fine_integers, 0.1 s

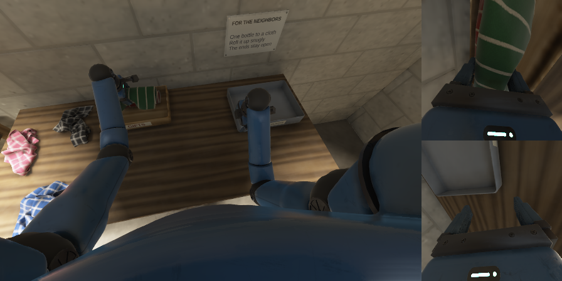R 507 -234 129, 34 0 -94, -94 1 -34, 93. L 756 279 132, 44 0 -90, -90 1 -44, 67. Base. Camera 96 -12 745, 47 -9 -88, -19 -98 0
50654,-23407,12899,-20249,20436,-3541,9315,75628,27862,13155,-19602,19798,-4540,6742,0,0,0

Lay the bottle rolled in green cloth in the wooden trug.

50573,-23433,12939,-20241,20430,-3547,9315,75539,27846,13377,-19584,19780,-4558,5984,-1,5,0
